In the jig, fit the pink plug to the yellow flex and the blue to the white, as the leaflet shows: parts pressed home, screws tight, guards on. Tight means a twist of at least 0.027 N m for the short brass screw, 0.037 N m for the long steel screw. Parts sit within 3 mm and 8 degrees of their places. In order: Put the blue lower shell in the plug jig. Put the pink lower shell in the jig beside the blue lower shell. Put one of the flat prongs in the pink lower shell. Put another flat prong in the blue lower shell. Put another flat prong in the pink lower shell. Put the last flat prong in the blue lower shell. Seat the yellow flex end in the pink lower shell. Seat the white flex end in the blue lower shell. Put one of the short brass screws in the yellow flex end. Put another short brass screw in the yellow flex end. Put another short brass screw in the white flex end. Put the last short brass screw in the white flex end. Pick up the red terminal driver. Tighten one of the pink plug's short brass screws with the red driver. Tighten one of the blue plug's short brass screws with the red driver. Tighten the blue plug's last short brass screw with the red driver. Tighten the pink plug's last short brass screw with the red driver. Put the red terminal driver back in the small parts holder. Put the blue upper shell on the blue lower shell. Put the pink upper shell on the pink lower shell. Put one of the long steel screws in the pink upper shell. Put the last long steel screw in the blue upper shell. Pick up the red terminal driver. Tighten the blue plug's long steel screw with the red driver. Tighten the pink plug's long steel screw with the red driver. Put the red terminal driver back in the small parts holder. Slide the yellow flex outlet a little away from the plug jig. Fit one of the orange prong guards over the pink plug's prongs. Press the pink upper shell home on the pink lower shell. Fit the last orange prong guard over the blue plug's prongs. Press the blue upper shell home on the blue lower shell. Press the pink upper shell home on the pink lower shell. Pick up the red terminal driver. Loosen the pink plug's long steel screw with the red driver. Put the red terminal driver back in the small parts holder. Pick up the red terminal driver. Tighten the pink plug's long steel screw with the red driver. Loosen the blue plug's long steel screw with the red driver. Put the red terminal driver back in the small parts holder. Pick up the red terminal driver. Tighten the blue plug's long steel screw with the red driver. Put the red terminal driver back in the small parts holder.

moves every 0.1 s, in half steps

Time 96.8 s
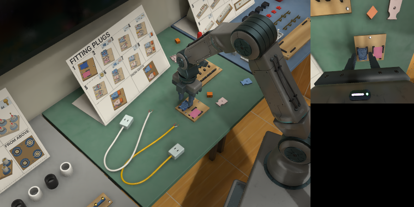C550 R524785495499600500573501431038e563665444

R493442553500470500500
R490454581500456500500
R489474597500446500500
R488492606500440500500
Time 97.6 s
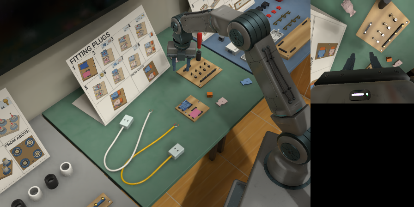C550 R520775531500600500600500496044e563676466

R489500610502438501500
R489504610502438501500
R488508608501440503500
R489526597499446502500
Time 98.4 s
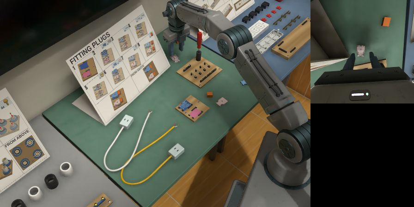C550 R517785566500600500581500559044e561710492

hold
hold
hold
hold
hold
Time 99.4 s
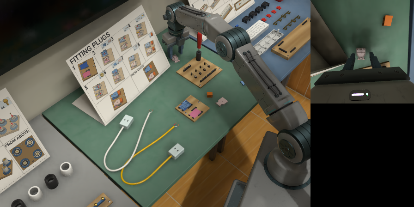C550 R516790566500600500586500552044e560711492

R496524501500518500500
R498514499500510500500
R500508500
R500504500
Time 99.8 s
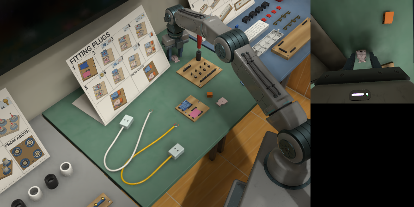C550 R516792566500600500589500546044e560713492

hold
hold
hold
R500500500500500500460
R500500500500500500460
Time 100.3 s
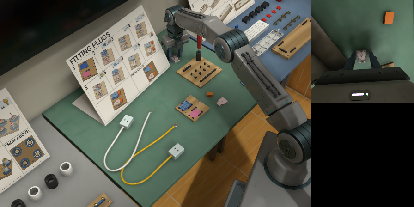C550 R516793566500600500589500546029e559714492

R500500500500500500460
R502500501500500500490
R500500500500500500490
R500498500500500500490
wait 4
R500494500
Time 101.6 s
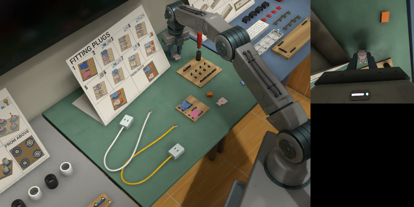C550 R516786564500600500590500544029e560708490

R519456418500536500500
R524472396500544500500
R526486389498548499500
R527498387499550497500
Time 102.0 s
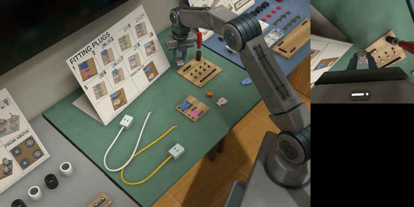C550 R520780548499600501598500520029e562686476

R529500385499550497500
R528500385498550499500
R527500387498550499500
R527500387498550499500
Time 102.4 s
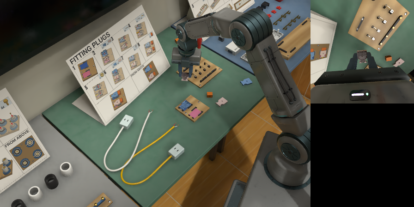C550 R526780522500600501598500480029e564672460

R527500387500550500500
R527500387500550500500e525456430
R526500389498550499500
R524508396499546497500
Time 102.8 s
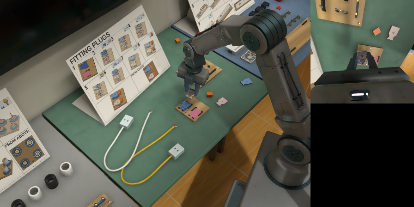C550 R531780499499600501585501447029e569662446

R521518410499540497500
R514528439500526500500
R508528469500514500500
R504520489
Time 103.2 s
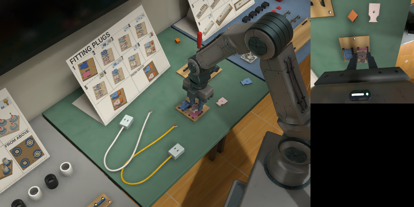C550 R534784486500600501572501431029e569660439

hold
hold
hold
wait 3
R499508497
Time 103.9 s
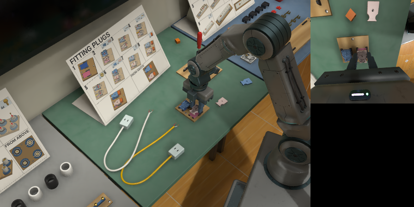C550 R534786485500600500572500430029e569660440

R497516497500502500500
R497518497
R498512499
R500510500
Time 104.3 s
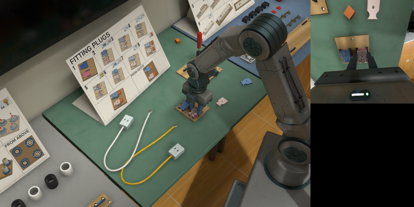C550 R533789484500600500571500430029e567662441

R502508501
R502508501
R502510501500500500500
hold
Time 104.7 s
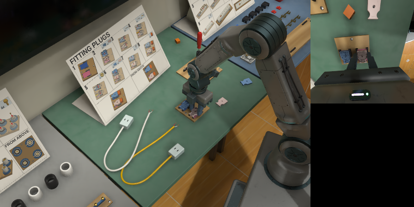C550 R533790484499600500571501430029e566662442

hold
hold
R500504500500500500500
R500500500
hold
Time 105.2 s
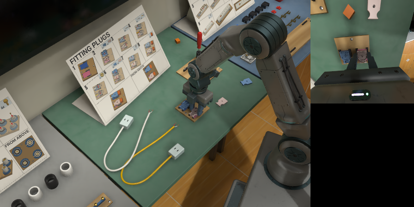C550 R533790484499600500571501430029e567662442

R500498500
hold
hold
hold
R500492500
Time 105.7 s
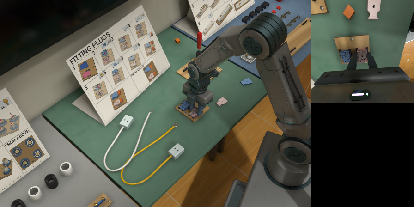C550 R533790484499600500571501430029e567662441

R500486500
R500482500501500498500
R500484500
R500490500
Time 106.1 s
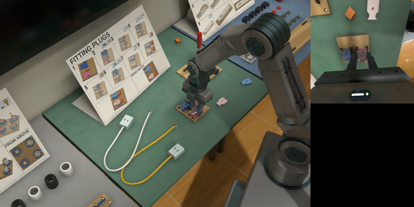C550 R533787484500600500571500430029e568661440

hold
hold
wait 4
R502508501
R502518501
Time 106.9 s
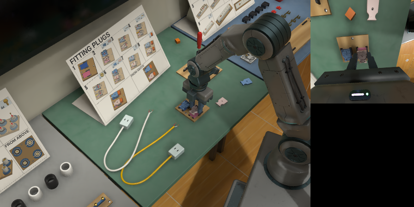C550 R533787484500600500571500430029e568661440

R502520501
R500514500
R500510500
R500510500
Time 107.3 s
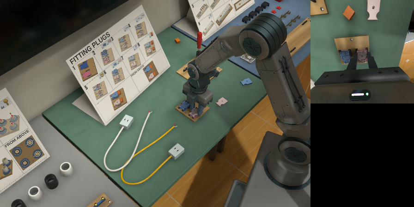C550 R534790485500600500571500430029e566662441

R500510500
R500508500
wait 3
R500504500
R500500500500500500500
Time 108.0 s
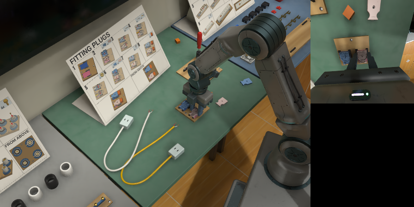C550 R534790485500600501571501430029e566662442

hold
R500498500
hold
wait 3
R500502500500500500514
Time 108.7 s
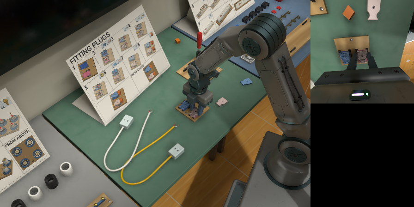C550 R534790485500600501571501430029e566662441

R500502500500500500509
hold
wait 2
R500496500
hold
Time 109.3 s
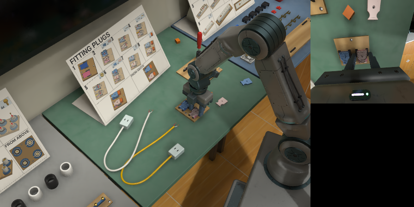C550 R534790485500600500571501430038e566662441

R500496500
hold
R500500500500500500462
hold
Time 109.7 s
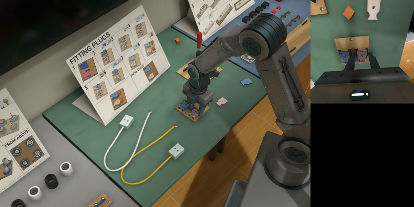C550 R534790485500600501571501430030e566662441

hold
hold
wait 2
R500492500
R500486500
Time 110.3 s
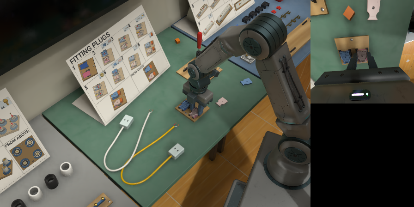C550 R534789485500600501571501430029e567662441

R500482500
R500484500
hold
R500496500
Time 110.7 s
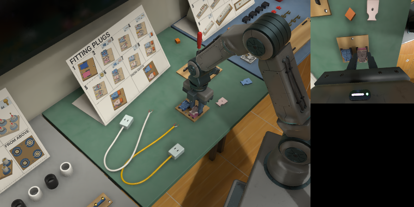C550 R534786485500600501571501430029e568660440

hold
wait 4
R500508500
R502516501
R502518501
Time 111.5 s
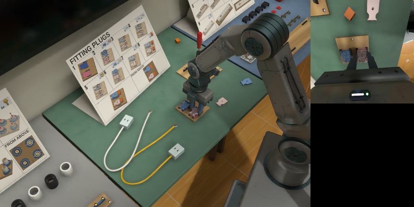C550 R534788485500600500571501430029e568661440

R500512500
R500510500
R500510500
R500508500
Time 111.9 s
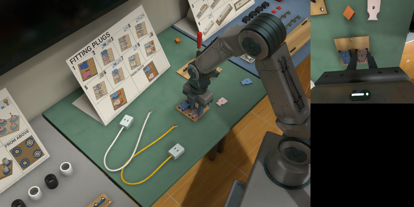C550 R534790485500600501571501430029e566662441

R500508500
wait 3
R500504500
R500502500
R500500500
hold
R500498500
hold
hold
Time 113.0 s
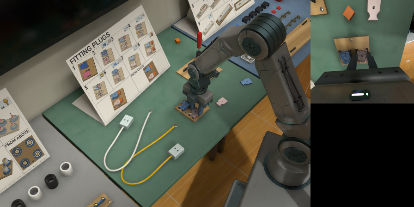C550 R534790485500600501571501430029e566662441

R500498500500500500514
R500498500500500500509
hold
hold
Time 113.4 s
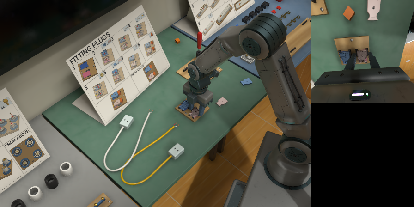C550 R534790485500600501571501430038e566662441

R500496500
R500488500
R501474504500496500500
R502462513500490500500
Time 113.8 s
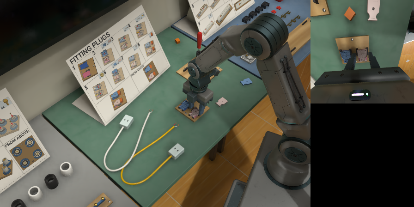C550 R534787485500600501572501430038e568661440

R506460534503476499474
R512466561505458497500
R514478585506442496500
R515490600508430496500
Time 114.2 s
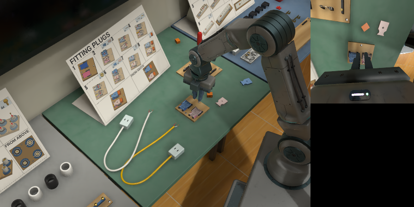C550 R536780496501600504588501452012e571660443

R515498606508426496500
R515500606509424499500
R515500606511424499500
R515500606510424501500
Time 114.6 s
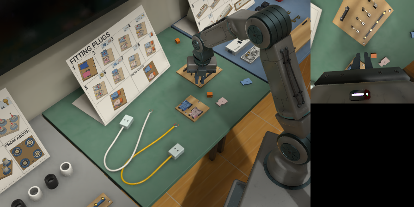C550 R539780518499600510600500504012e573664455

R513500607509424503500
R514502606509424503500
R513506595509430505500
R509512581507442504500
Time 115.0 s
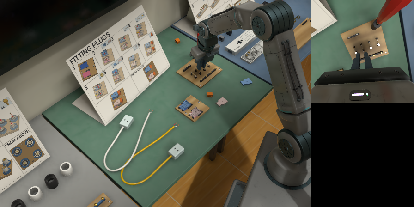C550 R542781539491599513584500554012e580670469

R508518559505458504500
R503522535503474503500
R501518515503486503500
hold
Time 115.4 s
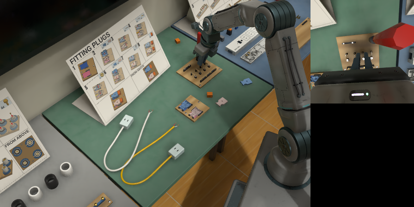C550 R544785547486598513571500571012e584675477

hold
R500500500
hold
hold
